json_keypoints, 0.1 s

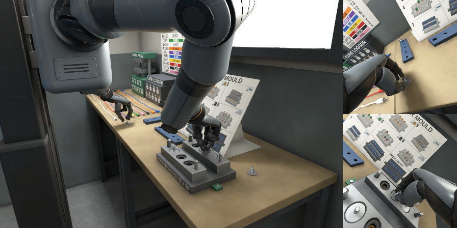R 398 -139 74, 6 6 -100, 94 34 8, 0, tips 16 38 123, 24 56 125, 6 48 123, -14 43 56. L 228 371 36, 10 0 -99, -94 -33 -9, 13, tips 17 -32 123, 25 -61 124, 6 -62 124, -13 -40 65. Base. Camera 55 -765 409, 33 89 -30, 94 -35 -3
{"right": {"points": [390.4, -146.2, 193.3, 388.6, -142.8, 72.9, 407.4, -136.0, 74.5], "thumb": [16.4, 38.3, 123.1], "index": [24.3, 55.7, 125.0], "middle": [5.6, 48.4, 122.7], "ring": [-13.5, 42.6, 56.2]}, "left": {"points": [215.8, 371.1, 155.4, 212.5, 365.4, 34.4, 243.3, 376.2, 37.5], "thumb": [17.1, -32.3, 122.6], "index": [24.8, -61.2, 123.8], "middle": [5.6, -61.9, 123.6], "ring": [-13.2, -40.4, 65.2]}, "base": [0.0, 0.0, 0.000]}

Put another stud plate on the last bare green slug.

{"right": {"points": [390.4, -146.1, 193.7, 388.6, -142.8, 73.3, 407.3, -135.9, 74.9], "thumb": [19.0, 46.9, 120.6], "index": [23.3, 47.9, 122.1], "middle": [5.6, 48.1, 122.7], "ring": [-13.4, 42.3, 56.5]}, "left": {"points": [217.3, 372.2, 151.3, 212.1, 365.9, 30.2, 246.7, 378.0, 33.7], "thumb": [17.1, -29.8, 123.5], "index": [25.0, -64.0, 124.4], "middle": [5.6, -63.5, 125.0], "ring": [-13.2, -40.5, 67.0]}}
